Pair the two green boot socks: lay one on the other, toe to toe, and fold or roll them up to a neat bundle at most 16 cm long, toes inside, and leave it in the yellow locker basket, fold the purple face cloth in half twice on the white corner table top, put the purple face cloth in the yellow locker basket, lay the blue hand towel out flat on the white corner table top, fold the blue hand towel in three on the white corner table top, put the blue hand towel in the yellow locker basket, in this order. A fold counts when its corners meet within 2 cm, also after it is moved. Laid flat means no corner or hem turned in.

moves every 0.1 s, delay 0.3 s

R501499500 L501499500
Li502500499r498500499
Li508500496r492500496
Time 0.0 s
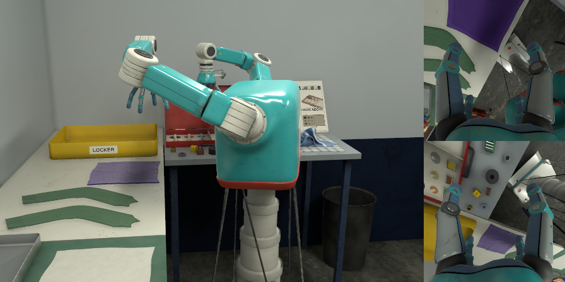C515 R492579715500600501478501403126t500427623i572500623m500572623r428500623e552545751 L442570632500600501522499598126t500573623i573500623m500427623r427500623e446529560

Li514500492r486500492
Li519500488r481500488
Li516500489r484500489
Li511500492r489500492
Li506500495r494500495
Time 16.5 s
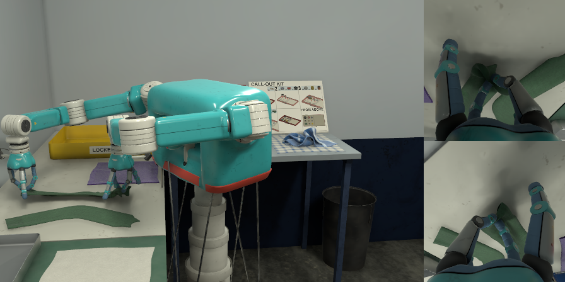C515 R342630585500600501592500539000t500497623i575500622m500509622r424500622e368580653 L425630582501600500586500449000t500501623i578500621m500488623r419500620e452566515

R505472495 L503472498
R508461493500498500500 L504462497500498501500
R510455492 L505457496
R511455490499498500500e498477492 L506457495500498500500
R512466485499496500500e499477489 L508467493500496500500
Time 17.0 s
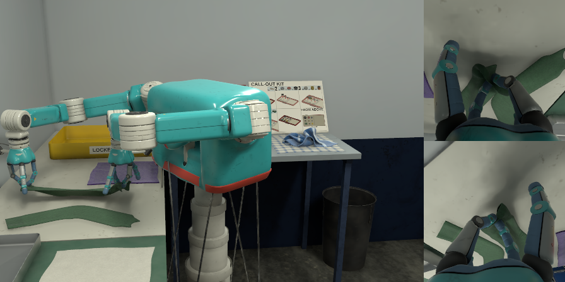C515 R343623584500600500592500540000t500497623i575500622m500509622r424500622e367577652 L426623581501600499586499449000t500501623i576500621m500488623r419500620e452562514

R513480480500495500500 L511480489500494500500
R512498476501495500500 L511498484500495500500
R510513474500496500500 L509513480500497500500
R506521475 L505522478
R503523476 L502523477
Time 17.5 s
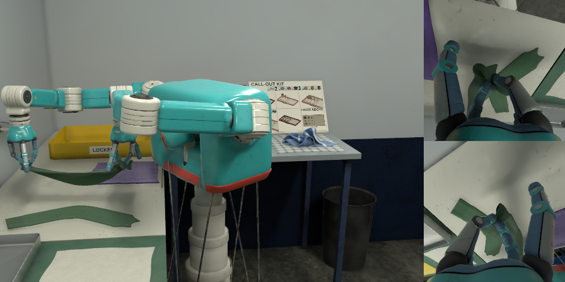C515 R349605577500600500589500545000t500497623i575500622m500509622r424500622e367566646 L430605578500600500589500455000t500501623i576500621m500488623r419500620e455552509

R501523475 L501522475
R500521474 L501521474
R501521473 L501522473
R501521474 L502522474
R501520475 L502521476
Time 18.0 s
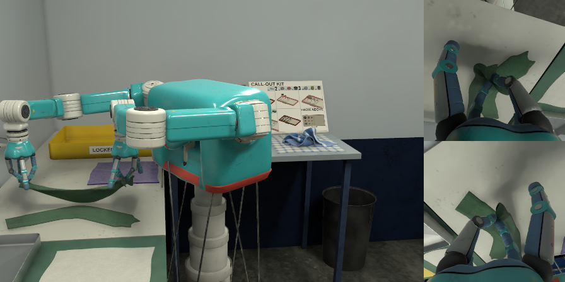C515 R352615563500600500587500549000t500497623i575500622m500509622r424500622e369571633 L432616565500600500590500457000t500501623i576500621m500488623r419500620e460558498

R501519477 L501520477
R501518480 L501518480499499500500
R501516484 L501516484
R501511489 L500511489
R501506494t500529474 L500506493t500472474m500539464
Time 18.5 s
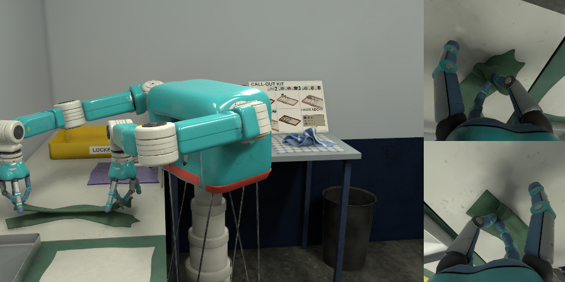C515 R352627549500600500587500549000t500497623i575500622m500509622r424500622e376575617 L432628551500600500590500457000t500501623i576500621m500488623r419500620e468565488

R500502497t500520482i506500497m500470475r495500497 L501502497500500500500t500484485i505500498m500529477r494500496
Rt500501495i512500494m500490493r486500492 L501500500t500507497i511500494m500504495r488500491
Rt500486499i516500491m500508500r486500491 Lt500529501i517500490m500483500r489500492
Rt500484501i514500491m500512502r489500493 Lt500526501i514500490m500477502r486500489
Rt500485501i509500493m500515503r492500493 Lt500526501i510500492m500476503
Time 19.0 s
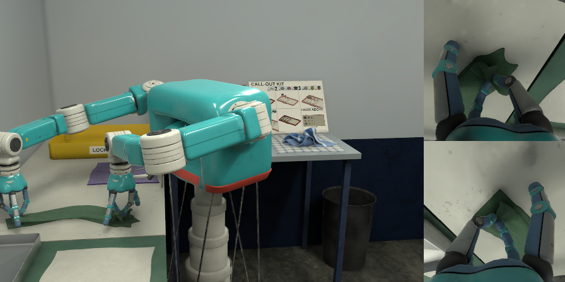C515 R352633543500600500587500549000t500497623i576500622m500509622r424500622e380577610 L432634546500600499591500458000t500502623i577500621m500488622r419500620e471568485

R501499501t500493501i505500496m500508502r492500494 Lt500510500m500488502
Rt500499500m500503501 Li504500496m500496500r497500497
Ri505500495 Lr498500498
Ri503500497m500499500 Lt500499500m500501500
Rt500501500i503500497
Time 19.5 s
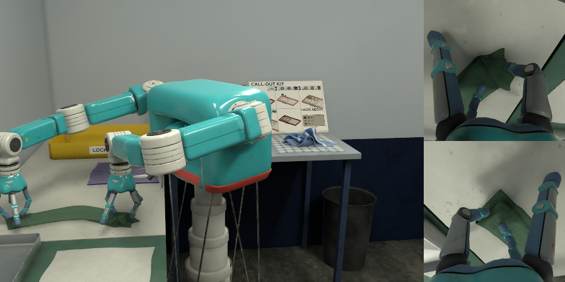C515 R352633543500600500587500549027t500479623i592500612m500520623r407500611e380577610 L432634546500600500591500458051t500532623i592500612m500468623r405500610e471569485

Ri502500498
Ri502500498
R501497501 L501498501
R501493501 L500493501
R500487503t500496500i502500498m500504500 L500488501
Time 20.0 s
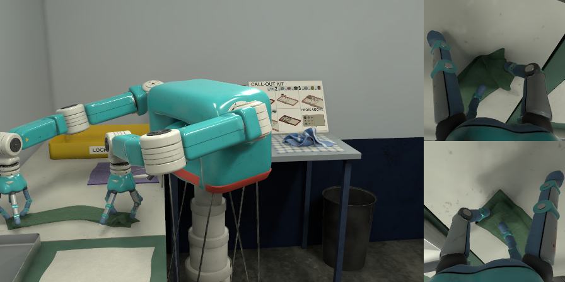C515 R352634543500600500587500549025t500481623i593500611m500520623r403500608e380577610 L432634546500600500591500458050t500532623i592500612m500468623r405500610e471568485

R500481507t500494500m500506500 L500485501
R499476512i502500498 L499485502
R498470517i504500496 L498483503
R498466521 L497481504501501500500
R499470518 L498483504
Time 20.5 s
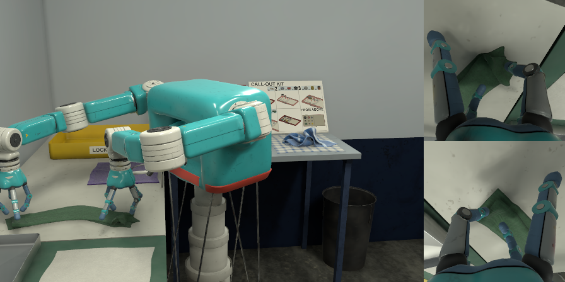C515 R352629544500600500587500549030t500478623i592500612m500522623r403500608e378575612 L432630546500600500591500458050t500532623i592500612m500468623r405500610e471566485

R499478512 L499486502
R500487506 L500491501
hold
hold
hold
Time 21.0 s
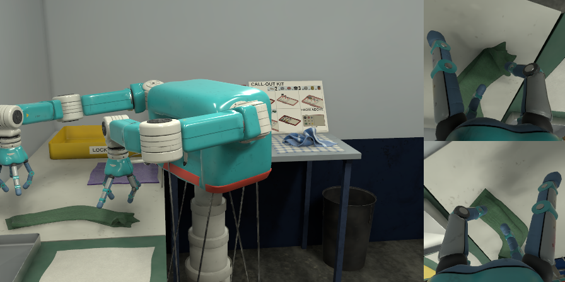C515 R351615553500600500587500548037t500475623i592500612m500525623r403500608e373569622 L431622547500600501590500457050t500532623i592500612m500468623r405500610e470562486

L502504500
L503510500
L503517499
L504521499
L503522500
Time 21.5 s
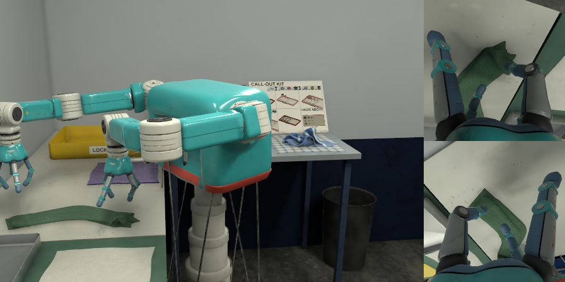C515 R350614553500600500587500548037t500475623i592500612m500525623r403500608e372568622 L431622547500600500590500457050t500532623i592500612m500468623r405500610e470562486

L502519500
L502514500
L501508500
hold
hold
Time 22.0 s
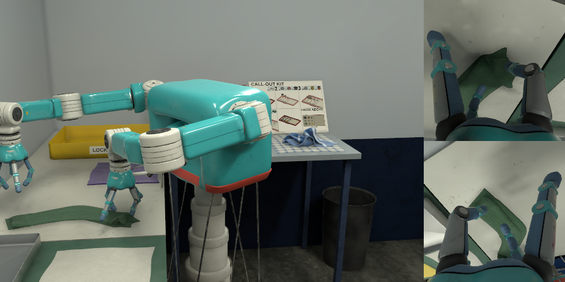C515 R350614553500600500587500548037t500475623i592500612m500525623r403500608e372568622 L432633547500600501590500457050t500532623i592500612m500468623r405500610e470568486

L501499500
hold
hold
hold
L501499501
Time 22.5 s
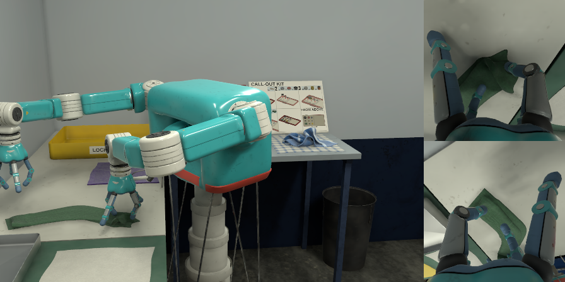C515 R350614553500600500587500548037t500475623i592500612m500525623r403500608e372568622 L432635547500600500590500457050t500532623i592500612m500468623r405500610e471570486

L500500501
L500502501499500500500
L501502500
L501502500
L501502501
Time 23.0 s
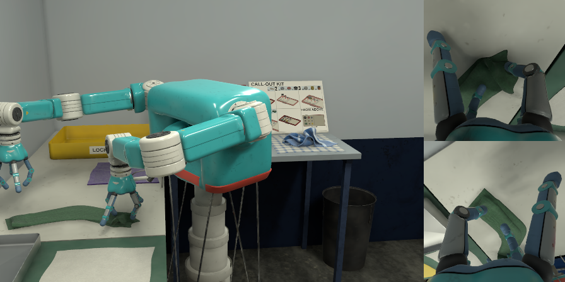C515 R350614553500600500587500548037t500475623i592500612m500525623r403500608e372568622 L432636547500600500590500457050t500532623i592500612m500468623r405500610e471570486

L501502501
L501501501
L501501500t500495500m500505500
L501501500
L501501500t500495500m500505500
